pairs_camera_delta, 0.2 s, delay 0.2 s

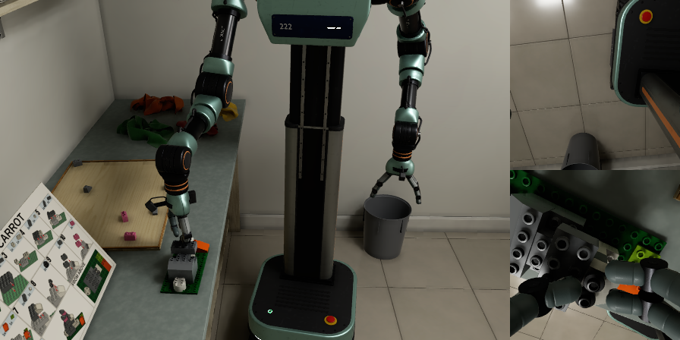R -194 181 1315, 3 89 46, -41 -41 82, 16, tips 0 -18 130, 12 15 131, -12 15 131. L 476 88 1664, 2 87 49, -98 -9 19, 126, tips 0 75 145, 12 -74 147, -12 -74 147. Base. Camera 1681, -2 -87 -49

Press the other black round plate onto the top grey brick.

R: position x=-1 y=-6 z=+0 rotation rx=+0.3 ry=+0.0 rz=-0.1 grip=+1 thumb thumb_x=+0 thumb_y=-1 thumb_z=+0 index index_x=+0 index_y=+2 index_z=+0 middle middle_x=+0 middle_y=+1 middle_z=+0 | L: position x=+0 y=+0 z=+0 rotation rx=-0.1 ry=+0.0 rz=+0.0 | base forward=+0 left=+0 turn_left=+0.0
